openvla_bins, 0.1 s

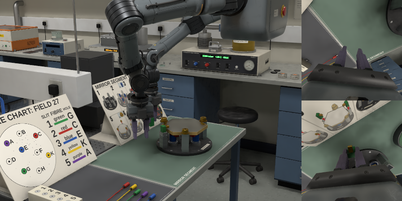R 1 86 1887, 1 96 28, 76 -19 62, 23. L -39 131 1555, 2 96 28, 97 -8 22, 33. Base. Camera 695, -2 -96 -27

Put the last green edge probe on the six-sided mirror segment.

129 112 124 126 123 127 0 128 128 128 128 128 128 89 128 128 128
